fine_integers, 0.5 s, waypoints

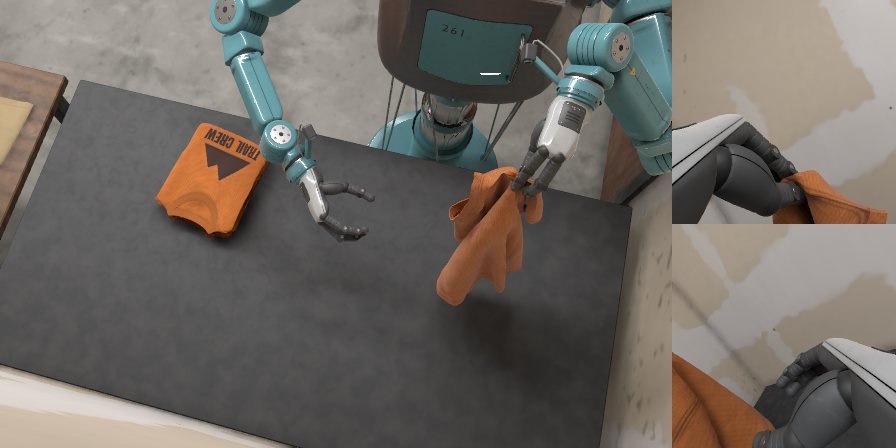R 478 -144 282, 0 98 -20, 100 0 0, 52, tips 15 13 125, 21 80 125, 4 81 125. L 488 89 582, 55 -26 -79, -82 0 -57, 0, tips 16 -35 125, 22 -49 125, 4 -49 125. Base. Camera 901 -85 1528, -30 -8 -95, -21 98 -2
47847,-14385,28228,-13587,-13583,-11042,5250,1516,1290,12453,2124,8020,12549,415,8061,12536,48809,8940,58201,-18695,20382,-8738,0,1552,-3512,12511,2183,-4863,12515,372,-4852,12531,0,0,0

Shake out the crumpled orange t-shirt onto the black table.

47879,-14318,28129,-13635,-13548,-11037,5269,1513,1300,12454,2128,8001,12547,419,8065,12532,48832,8908,58223,-18685,20357,-8746,0,2055,-7590,10414,1694,-2257,11055,490,-3524,11718,-2,1,0
